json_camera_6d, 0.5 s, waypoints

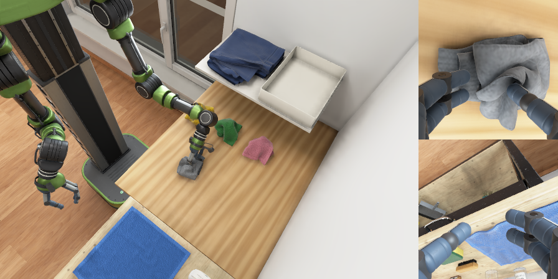R -536 237 1006, 20 77 61, 86 -43 27, 37, tips 0 -27 146, 12 27 146, -12 27 146. L -74 96 1331, -16 67 73, -48 59 -65, 40, tips 0 29 145, 12 -27 146, -12 -28 146. Base. Camera 1241, 5 -52 -85
{"right": {"position": [-0.536, 0.237, 1.006], "rotation": [-0.472, -0.471, 0.745, 0.859, -0.434, 0.270], "gripper": 0.037, "thumb": [0.000, -0.027, 0.146], "index": [0.012, 0.027, 0.146], "middle": [-0.012, 0.027, 0.146]}, "left": {"position": [-0.074, 0.096, 1.331], "rotation": [0.861, 0.456, -0.227, -0.483, 0.590, -0.647], "gripper": 0.040, "thumb": [0.000, 0.029, 0.145], "index": [0.012, -0.027, 0.146], "middle": [-0.012, -0.028, 0.146]}, "base": [0.000, 0.000, 0.000]}

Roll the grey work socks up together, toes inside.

{"right": {"position": [-0.536, 0.237, 1.006], "rotation": [-0.472, -0.471, 0.745, 0.859, -0.434, 0.270], "gripper": 0.037, "thumb": [0.000, -0.028, 0.145], "index": [0.012, 0.027, 0.146], "middle": [-0.012, 0.027, 0.146]}, "left": {"position": [-0.072, 0.093, 1.330], "rotation": [0.864, 0.452, -0.223, -0.502, 0.731, -0.463], "gripper": 0.038, "thumb": [0.000, 0.029, 0.145], "index": [0.012, -0.028, 0.146], "middle": [-0.012, -0.027, 0.146]}, "base": [0.000, 0.000, 0.000]}
